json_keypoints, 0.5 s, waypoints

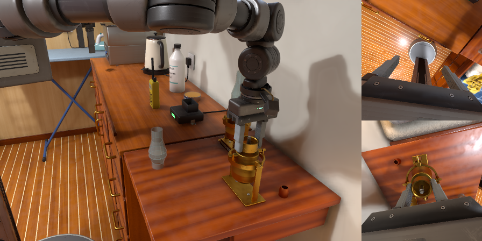R 490 -553 141, 0 0 -100, -98 19 0, 46. L 305 86 294, 0 0 -100, 0 -100 0, 110. Camera 9 -960 490, 51 75 -43, 83 -56 1
{"right": {"points": [490.0, -552.7, 260.6, 522.4, -559.0, 140.6, 457.4, -546.4, 140.6]}, "left": {"points": [305.2, 86.3, 413.7, 305.2, 21.3, 293.7, 305.1, 151.3, 293.7]}}

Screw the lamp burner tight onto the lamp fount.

{"right": {"points": [489.5, -552.4, 261.3, 515.3, -567.8, 141.3, 463.4, -536.9, 141.4]}, "left": {"points": [304.9, 86.5, 413.8, 305.0, 21.4, 293.8, 304.7, 151.4, 293.7]}}
